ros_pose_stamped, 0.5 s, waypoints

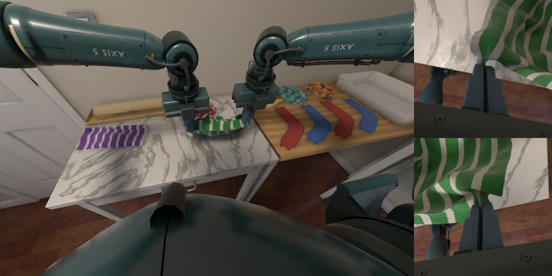R 419 -210 1009, 7 0 -100, 1 -100 0, 3. L 417 -24 1009, 8 -1 -100, 2 -100 1, 2. Base. Head -11 49. Camera 106 -16 1308, 65 -13 -75, -20 -98 0
right_pose: {position: {x: 0.4185, y: -0.2099, z: 1.0085}, orientation: {x: -0.999, y: -0.003, z: -0.034, w: 0.002}}
right_gripper: {position: 0.0026}
left_pose: {position: {x: 0.4169, y: -0.0242, z: 1.0089}, orientation: {x: 0.999, y: 0.010, z: 0.039, w: 0.006}}
left_gripper: {position: 0.0018}
base: {forward: 0.0000, left: 0.0000, turn_left: 0.000}
head: {pan: -0.200, tilt: 0.851}

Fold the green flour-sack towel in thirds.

right_pose: {position: {x: 0.4113, y: -0.1758, z: 1.0859}, orientation: {x: -0.999, y: -0.002, z: -0.046, w: 0.000}}
right_gripper: {position: 0.0032}
left_pose: {position: {x: 0.4132, y: 0.0097, z: 1.0873}, orientation: {x: 0.999, y: 0.000, z: 0.051, w: 0.006}}
left_gripper: {position: 0.0028}
base: {forward: 0.0000, left: -0.0001, turn_left: 0.000}
